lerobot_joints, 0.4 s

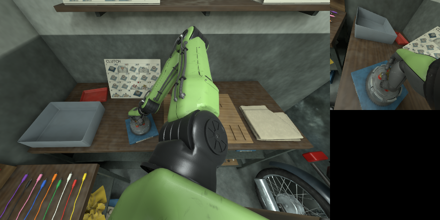R joints -52 107 129 -37 117, 381 -316 101, 1 14 -99, 99 -13 -1, 7, tips 17 31 106, 18 62 108, 6 43 74, -10 40 66. Torso joints 781. Base. Head -66 52. Camera 81 -69 679, 25 -56 -79, -91 -41 0
{"j1.pos": -52.4, "j2.pos": 106.5, "j3.pos": 129.4, "j4.pos": -37.4, "j5.pos": 117.3, "grip.pos": 7, "thumb_x.pos": 17.0, "thumb_y.pos": 30.8, "thumb_z.pos": 106.1, "index_x.pos": 18.0, "index_y.pos": 62.5, "index_z.pos": 108.0, "middle_x.pos": 6.5, "middle_y.pos": 43.4, "middle_z.pos": 73.7, "ring_x.pos": -9.7, "ring_y.pos": 40.2, "ring_z.pos": 66.0, "t1.pos": 780.5, "forward.pos": 0.0, "left.pos": 0.0, "turn_left.pos": 0.0, "pan.pos": -66.0, "tilt.pos": 52.1}

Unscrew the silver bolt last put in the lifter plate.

{"j1.pos": -54.0, "j2.pos": 110.8, "j3.pos": 130.4, "j4.pos": -40.7, "j5.pos": 121.2, "grip.pos": 6, "thumb_x.pos": 18.0, "thumb_y.pos": 31.8, "thumb_z.pos": 106.1, "index_x.pos": 18.0, "index_y.pos": 60.5, "index_z.pos": 107.0, "middle_x.pos": 6.5, "middle_y.pos": 43.5, "middle_z.pos": 73.7, "ring_x.pos": -9.8, "ring_y.pos": 40.2, "ring_z.pos": 66.1, "t1.pos": 781.3, "forward.pos": 0.0, "left.pos": 0.0, "turn_left.pos": 0.0, "pan.pos": -66.0, "tilt.pos": 52.1}
